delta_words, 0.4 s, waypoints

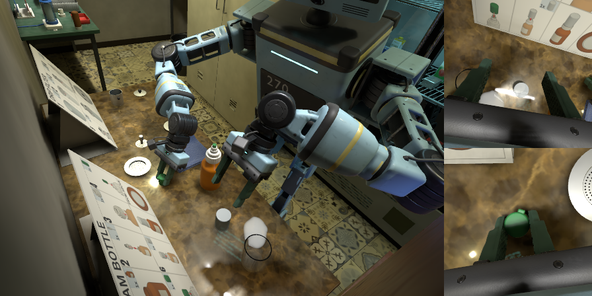R -130 685 570, -29 90 -32, -74 0 67, 28. L 61 452 357, -36 89 -28, -61 0 79, 68. Base. Camera 1524, 7 67 74, 99 -11 0

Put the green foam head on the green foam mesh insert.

R right 1 up 21 tipleft 1 close 6 L right 0 B500500500
